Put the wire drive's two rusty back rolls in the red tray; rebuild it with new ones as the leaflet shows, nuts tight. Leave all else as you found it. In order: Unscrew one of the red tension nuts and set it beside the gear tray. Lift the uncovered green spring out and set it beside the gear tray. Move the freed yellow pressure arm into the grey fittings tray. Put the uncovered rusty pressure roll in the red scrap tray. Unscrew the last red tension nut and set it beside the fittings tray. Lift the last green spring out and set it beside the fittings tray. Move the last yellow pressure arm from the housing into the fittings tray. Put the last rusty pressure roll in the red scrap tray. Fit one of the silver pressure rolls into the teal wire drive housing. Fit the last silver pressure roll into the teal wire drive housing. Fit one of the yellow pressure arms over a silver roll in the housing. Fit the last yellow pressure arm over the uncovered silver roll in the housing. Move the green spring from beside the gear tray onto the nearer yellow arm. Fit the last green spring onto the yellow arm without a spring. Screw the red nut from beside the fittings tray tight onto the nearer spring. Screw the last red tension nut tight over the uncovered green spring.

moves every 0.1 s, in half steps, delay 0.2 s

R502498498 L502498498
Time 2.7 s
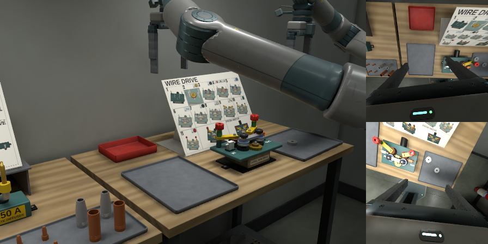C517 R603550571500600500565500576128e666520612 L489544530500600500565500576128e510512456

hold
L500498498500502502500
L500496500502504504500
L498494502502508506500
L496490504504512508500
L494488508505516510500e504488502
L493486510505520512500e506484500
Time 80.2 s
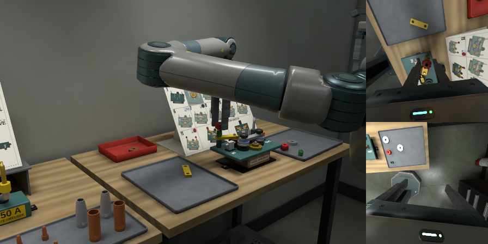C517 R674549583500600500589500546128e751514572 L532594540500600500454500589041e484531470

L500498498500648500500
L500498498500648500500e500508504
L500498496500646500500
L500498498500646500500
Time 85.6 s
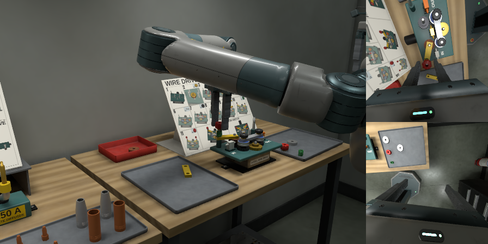C517 R674549583500600500589500546128e751514572 L532594540500600500557500418043e486522469

L500498498500506500500
L500498498500544500500e500500502
L500498498500590500500
L500498498502624500500
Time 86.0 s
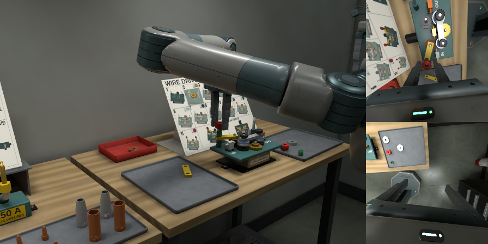C517 R674549583500600500589500546128e751514572 L532594540500600500558500419041e486522469

L500500498502638500500
L500500498502642500500e498516504
L500498498500644500500
L502498498500646500500
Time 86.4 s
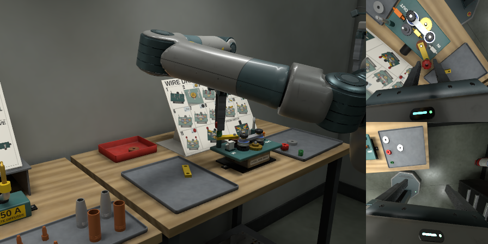C517 R674549583500600500589500546128e751514572 L532594540500600500495500400041e485523469

L502498498500646500500
L500498498500646500500e498514504
L500498498500644500500
L500500498500644500500
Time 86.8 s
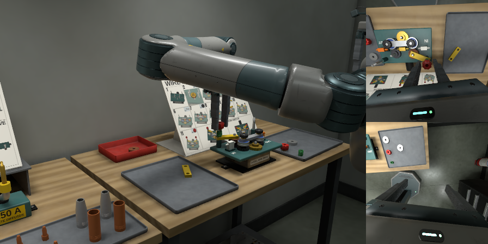C517 R674549583500600500589500546128e751514572 L532594540500600500423500436041e485526469

L500500498502644500500e498512500
L500500498502646498500
L500498498500646498500
L500498498500646500500
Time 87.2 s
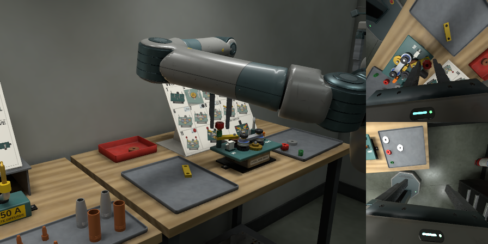C517 R674549583500600500589500546128e751514572 L532594540500600500401500512041e484528469

L500498498500646500500e500512506
L500498498500646500500
L502498498500644500500
L502500498500644500500
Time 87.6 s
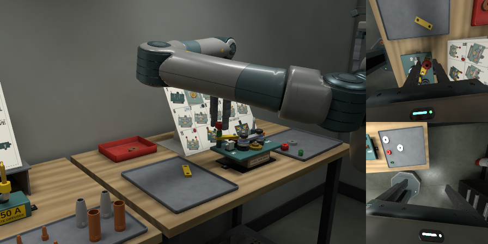C517 R674549583500600500589500546128e751514572 L532594540500600500442500582041e484530469

L500500498500644500500e500508504
L500498498500646500500
L500498498500646500500
L500498498500646500500
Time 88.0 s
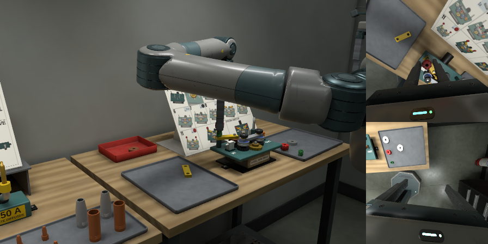C517 R674549583500600500589500546128e751514572 L532594540500600500520500598041e484532470

L500498498500646500500
L500498498500644500500e500508504
L500500498500644500500
L500498496500644500500
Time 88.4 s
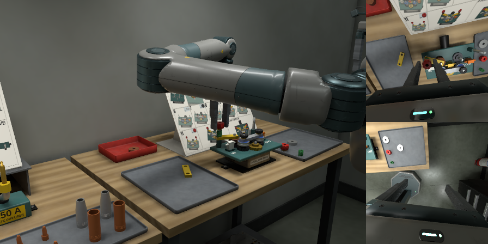C517 R674549583500600500589500546128e751514572 L532594540500600500586500551041e484534470

L500498496500638500500
L500498498500600500500
L502498498500556500500
hold
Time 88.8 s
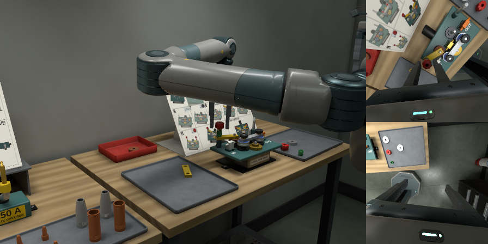C517 R674549583500600500589500546128e751514572 L532594540500600500597500474041e484536470

hold
L500500498
hold
hold
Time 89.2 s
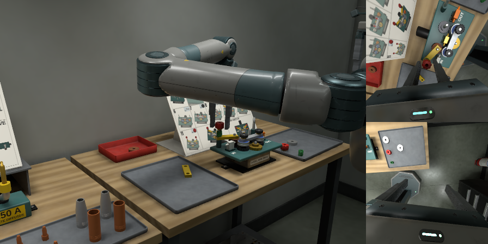C517 R674549583500600500589500546128e751514572 L532594540500600500591500459041e484537471

L500498498502500500460
hold
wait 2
L500498498500476500500e500494500
L500498498500432500500
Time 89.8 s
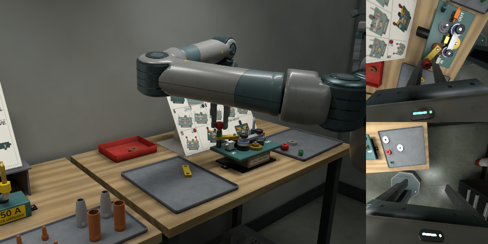C517 R674549583500600500589500546128e751514572 L532594540500600500591500459030e484537471

L500498498500390500500
L500498498500368500500e502490502
L500498498500360500500
L500498498500356500500
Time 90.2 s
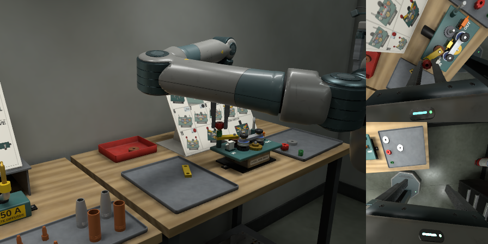C517 R674549583500600500589500546128e751514572 L532594540500600500599500488030e484536470

L500498498500356500500e502490502
L500498498500356500500
L500498498500356500500
L500498498500354500500e502486500
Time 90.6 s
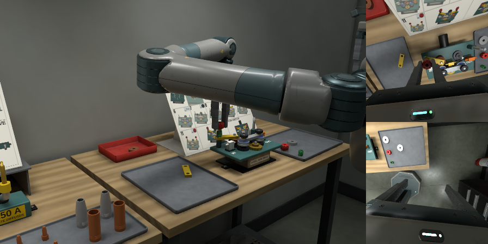C517 R674549583500600500589500546128e751514572 L532594540500600500578500563030e484534470

L500498496500354500500
L500498496500354500500
L500498496500356500500e502486500
L500498496500356500500
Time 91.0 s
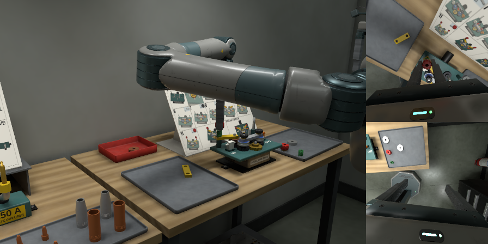C517 R674549583500600500589500546128e751514572 L532594540500600500507500600030e484532470

L500500496500356500500
L500500496498356500500
L500500496498356500500e502488502
L500500496500354500500
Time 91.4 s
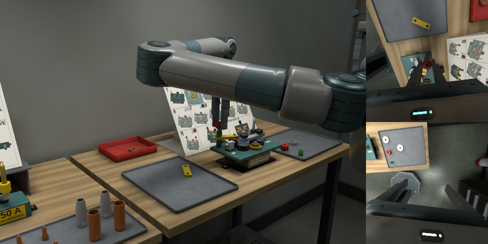C517 R674549583500600500589500546128e751514572 L532594540500600500432500573030e484530469

L500500496500354500500
L500500496500354500500e504486504
L500500496498356498500
L500500496500356498500
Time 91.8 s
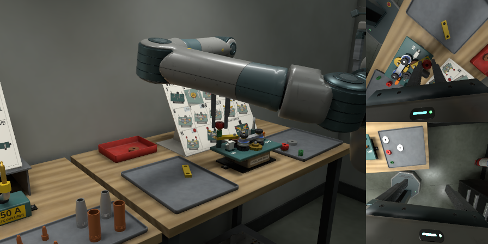C517 R674549583500600500589500546128e751514572 L532594540500600500400500499030e484528469

L500500496500356500500e504484502
L500500496500356500500
L502500496500354498500
L502500496500354498500
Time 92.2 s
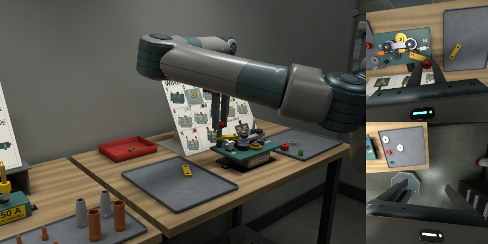C517 R674549583500600500589500546128e751514572 L532594540500600500432500426030e485526469

L502500496500354498500e504486502
L500500498500356500500
L500498498500380500500
L500494498500424500500
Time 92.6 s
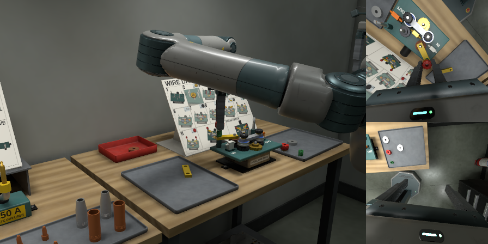C517 R674549583500600500589500546128e751514572 L532593540500600500508500400030e485523468

L500486498
L500472498
L500470498
hold
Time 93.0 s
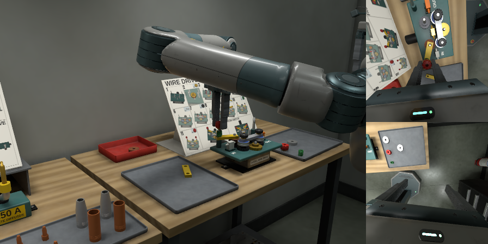C517 R674549583500600500589500546128e751514572 L532593540500600500557500418030e486521468

L502488498
hold
hold
hold
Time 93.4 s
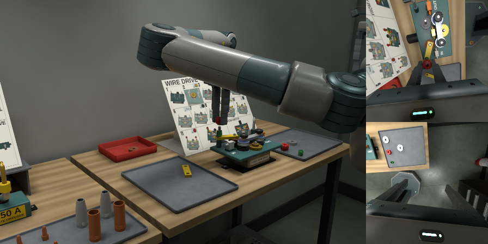C517 R674549583500600500589500546128e751514572 L532589540500600500558500419030e486520468

L495484484500502500500
L490476465500506500500
L478496433500510500500
L468532404500512500500e473524413
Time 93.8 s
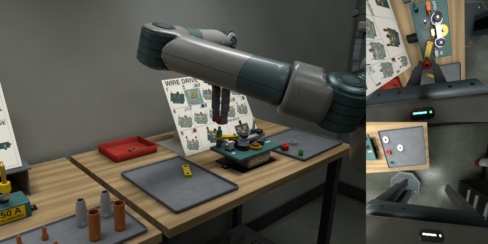C517 R674549583500600500589500546128e751514572 L531588539500600500558500418030e486519468

L463568386498514500500
L461592382498516500500
L465608388498516498500
L468618396500516498500
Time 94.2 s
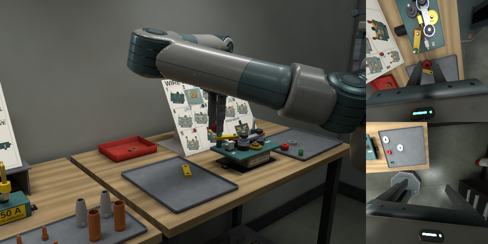C517 R674549582500600500589500546128e751514572 L526594524500600500552500415030e482522455

L473618411500516500500
L480610431500514500500e492554434
L487590455500512500500e498538466
L495568474
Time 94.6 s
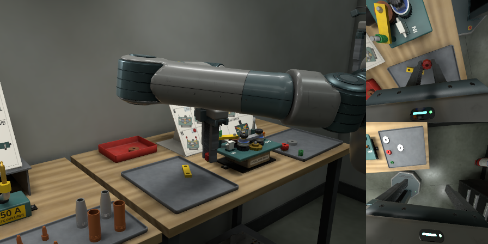C517 R673549582500600500589500546128e751514572 L521613508500600500544500410030e478534437

L497540486500504502500
hold
hold
hold
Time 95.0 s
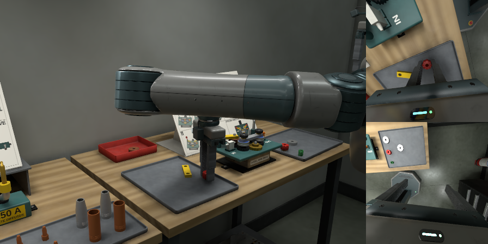C517 R673549583500600500589500546128e751514572 L520624504500600500540500408030e477540432

hold
L502500498500500500515
L502500500500500500512
hold
hold
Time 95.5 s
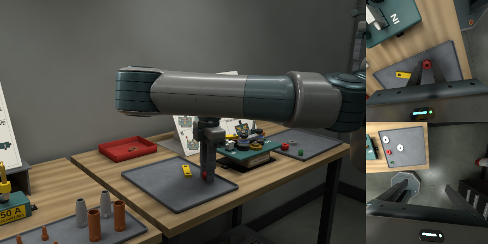C517 R673549583500600500589500546128e751514572 L519624504500600500540500408042e477540432

L500492498500502500500
L502464500500510500500
L502428504500526500496
L509394523500562500500
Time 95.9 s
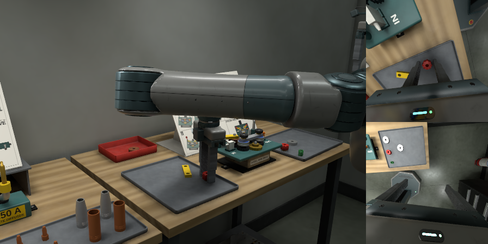C517 R673549583500600500589500546128e751514572 L520624504500600500539500408042e477540432

L517374547500596500497e507440550
L526370575500620500500e511432582
L534376596500632500500e516432605
L541392612500636500500e523440623
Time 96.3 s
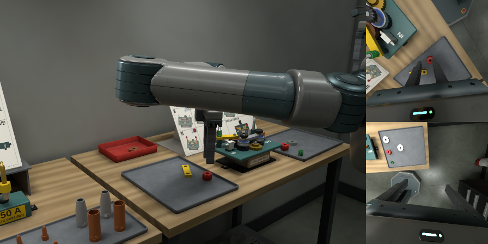C517 R673549582500600500589500546128e751514572 L521607509500600500503500400035e478534434

L543410622500636500500e530450633
L543440620500626500500e534466630
L540474610500610500503e531488616
L528522576502584498500e521514583
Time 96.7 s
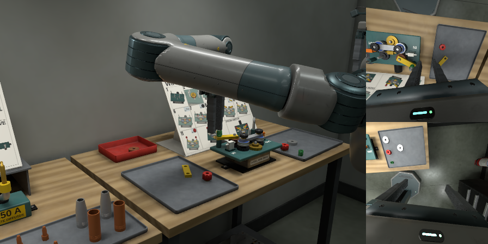C517 R674549583500600500589500546128e751514572 L527590527500600500434499425035e481524453

L517558545502558500496
L505570518502534500500
L502562504
L500540498
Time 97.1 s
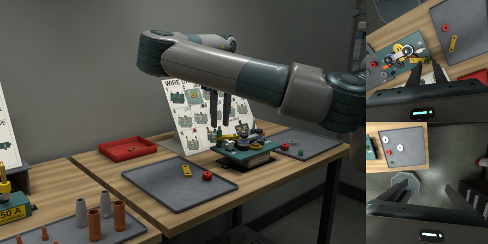C517 R674549583500600500589500546128e751514572 L532594540500600499407500463034e485524468

hold
hold
hold
hold
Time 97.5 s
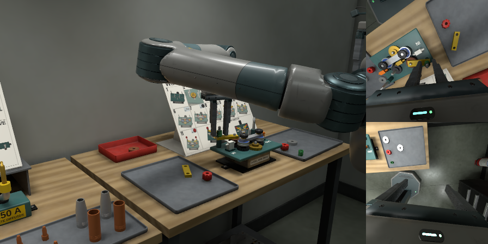C517 R674549583500600500589500546128e751514572 L532600540500600500405500468034e485528470

hold
hold
L500498498500500500466
hold
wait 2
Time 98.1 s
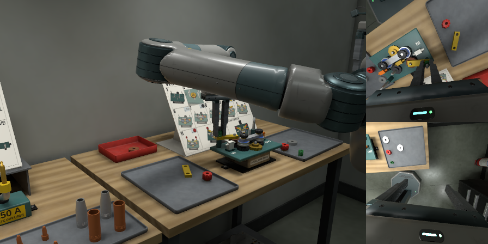C517 R674549583500600500589500546128e751514572 L532601540500600500405500467017e484528470

L502486498
L502466498
L500448498
L500440498
L500450498
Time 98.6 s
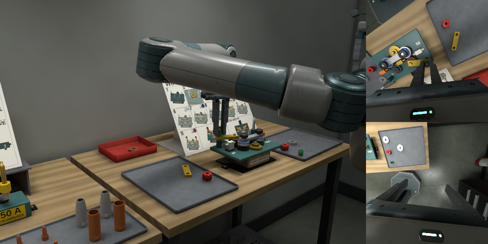C517 R674549583500600500589500546128e751514572 L532599540500600500405500467017e485527469

L500468498
hold
hold
hold
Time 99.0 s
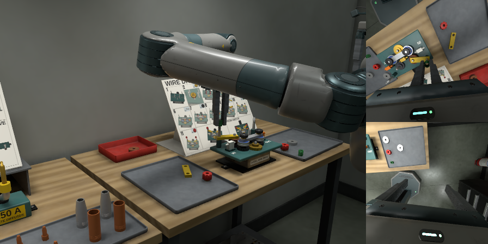C517 R674549583500600500589500546128e751514572 L532591540500600500405500467017e485524469

L484486493
L463478488
L427498480e483508451
L396532474e476528435
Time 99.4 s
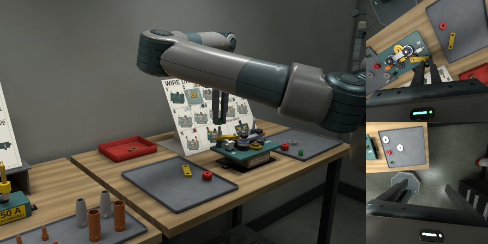C517 R674549583500600500589500546128e751514572 L530589540500600500405500468017e485523469

L376568469e474544429
L370590467
L376606467
L382612469
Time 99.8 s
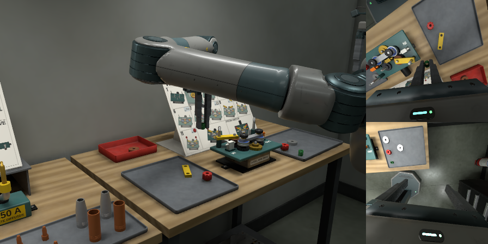C517 R674549583500600500589500546128e751514572 L514595536501600500405500467017e482527459

L398612472
L415608477
L441590483
L465568490e498526492
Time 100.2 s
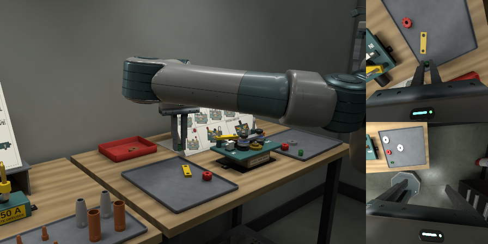C517 R673549582500600500589500546128e751514572 L495613532501600499405500467017e479537450

L484540495e500510502
hold
hold
hold
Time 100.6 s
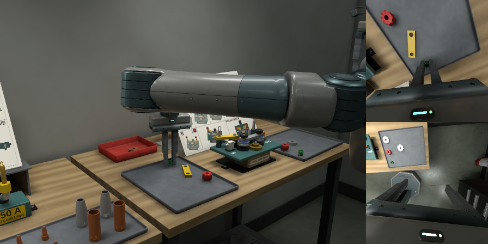C517 R673549582500600500589500546128e751514572 L489624530500600499405500467017e478542447

L502500498
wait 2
L502500498500500500515
L502500498500500500512
hold
